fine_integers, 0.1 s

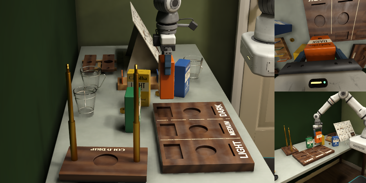R 505 368 197, 0 0 -100, -8 100 0, 84. Base. Camera 533 1732 685, 5 -92 -39, -100 -5 -1
50452,36759,19721,1323,-31358,16,8379,0,0,0

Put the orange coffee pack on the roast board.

50631,37303,17066,1330,-31387,-70,7587,1,0,0
